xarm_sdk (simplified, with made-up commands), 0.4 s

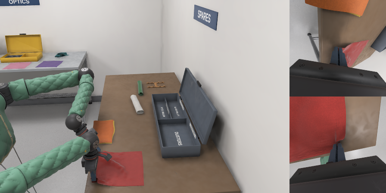R 712 -296 823, 0 0 -100, 0 -100 0, 3. L 705 -81 827, 57 -14 -81, 82 0 57, 2. Base. Camera 928 -1255 1686, 4 91 -42, 100 -5 -2
right.set_servo_cartesian([711.5, -296.3, 823.2, -180.0, 0.1, 0.2])
right.set_gripper_position(21)
left.set_servo_cartesian([705.1, -80.9, 826.8, 144.9, 6.7, 85.2])
left.set_gripper_position(14)
base.move(0.0, 0.0, 0.0)

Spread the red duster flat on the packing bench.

right.set_servo_cartesian([709.2, -293.3, 816.1, -180.1, 0.2, 0.2])
right.set_gripper_position(40)
left.set_servo_cartesian([699.4, -81.0, 820.2, 144.8, 6.7, 85.2])
left.set_gripper_position(0)
base.move(-0.1, 0.0, 0.0)
